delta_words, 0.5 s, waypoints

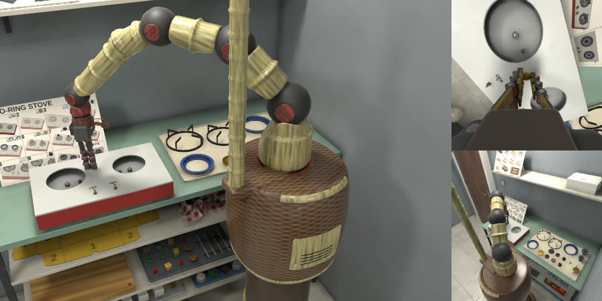R -488 947 1361, 1 100 1, 0 -1 100, 15. Base. Camera 1079, 0 55 84, 100 -1 0

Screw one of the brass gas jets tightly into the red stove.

R left 92 down 11 near 35 ccw 3 tipleft 1 close 7 B500500500
